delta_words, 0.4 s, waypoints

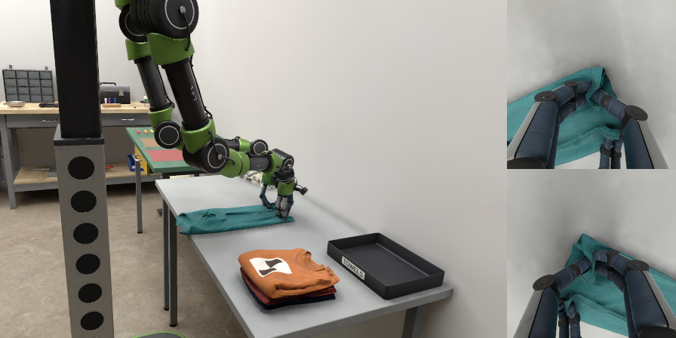R 145 550 1357, 0 100 0, -52 0 -86, 4, tips 0 -10 144, 12 10 145, -12 11 146. L 101 550 1458, 0 100 0, 99 0 -15, 0, tips 0 7 144, 12 -9 145, -12 -10 145. Base. Camera 1372, 1 27 96, 100 -5 0

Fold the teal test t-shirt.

R right 4 away 7 tipaway 0 open 21t500488502i500511501m500511501 L right 7 down 1 near 2 open 23t500515502i500488501m500489501 B500500500
